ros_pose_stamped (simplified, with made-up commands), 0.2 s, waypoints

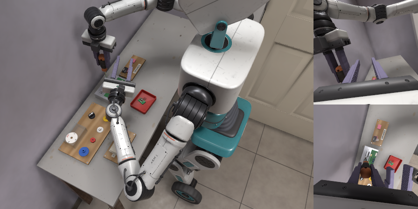R 525 81 987, 6 0 -100, -98 -16 -6, 33. L 430 45 1018, 37 -93 5, -91 -37 -20, 47. Base. Camera -59 656 1887, 25 -47 -85, -88 -47 -1
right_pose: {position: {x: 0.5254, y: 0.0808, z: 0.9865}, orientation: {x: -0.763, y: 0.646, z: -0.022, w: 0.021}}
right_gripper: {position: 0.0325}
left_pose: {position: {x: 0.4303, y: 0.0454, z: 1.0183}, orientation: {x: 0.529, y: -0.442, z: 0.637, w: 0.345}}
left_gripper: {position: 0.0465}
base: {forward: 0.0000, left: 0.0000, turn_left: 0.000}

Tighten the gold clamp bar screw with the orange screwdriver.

right_pose: {position: {x: 0.5253, y: 0.0808, z: 0.9885}, orientation: {x: -0.694, y: 0.719, z: -0.021, w: 0.024}}
right_gripper: {position: 0.0004}
left_pose: {position: {x: 0.4307, y: 0.0453, z: 1.0182}, orientation: {x: 0.529, y: -0.442, z: 0.637, w: 0.345}}
